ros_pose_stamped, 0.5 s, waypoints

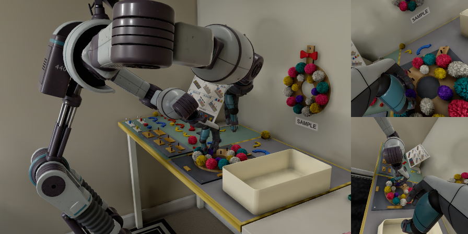R 440 -381 258, 0 0 -100, 50 86 0, 49, tips 21 23 153, 33 93 154, 9 93 154. L 511 -112 47, 0 0 -100, -96 -26 0, 20, tips 21 -37 153, 34 -76 154, 9 -78 154. Base. Camera -213 -1273 620, 42 86 -29, 89 -45 -5
right_pose: {position: {x: 0.4397, y: -0.3807, z: 0.2575}, orientation: {x: -0.261, y: -0.965, z: -0.001, w: 0.003}}
right_gripper: {position: 0.0494}
right_thumb: {thumb_x: 0.0213, thumb_y: 0.0233, thumb_z: 0.1528}
right_index: {index_x: 0.0332, index_y: 0.0931, index_z: 0.1542}
right_middle: {middle_x: 0.0088, middle_y: 0.0931, middle_z: 0.1544}
left_pose: {position: {x: 0.5115, y: -0.1119, z: 0.0470}, orientation: {x: 0.795, y: -0.607, z: -0.001, w: 0.000}}
left_gripper: {position: 0.0203}
left_thumb: {thumb_x: 0.0212, thumb_y: -0.0366, thumb_z: 0.1531}
left_index: {index_x: 0.0340, index_y: -0.0763, index_z: 0.1544}
left_middle: {middle_x: 0.0093, middle_y: -0.0782, middle_z: 0.1541}
base: {forward: 0.0000, left: 0.0000, turn_left: 0.000}

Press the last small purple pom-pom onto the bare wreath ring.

right_pose: {position: {x: 0.4396, y: -0.3807, z: 0.2575}, orientation: {x: -0.261, y: -0.965, z: -0.001, w: 0.003}}
right_gripper: {position: 0.0492}
right_thumb: {thumb_x: 0.0218, thumb_y: 0.0237, thumb_z: 0.1528}
right_index: {index_x: 0.0332, index_y: 0.0924, index_z: 0.1542}
right_middle: {middle_x: 0.0088, middle_y: 0.0923, middle_z: 0.1544}
left_pose: {position: {x: 0.5116, y: -0.1120, z: 0.0442}, orientation: {x: 0.795, y: -0.607, z: 0.000, w: 0.000}}
left_gripper: {position: 0.0054}
left_thumb: {thumb_x: 0.0225, thumb_y: -0.0457, thumb_z: 0.1507}
left_index: {index_x: 0.0326, index_y: -0.0721, index_z: 0.1531}
left_middle: {middle_x: 0.0090, middle_y: -0.0732, middle_z: 0.1522}
base: {forward: -0.0001, left: 0.0001, turn_left: 0.000}
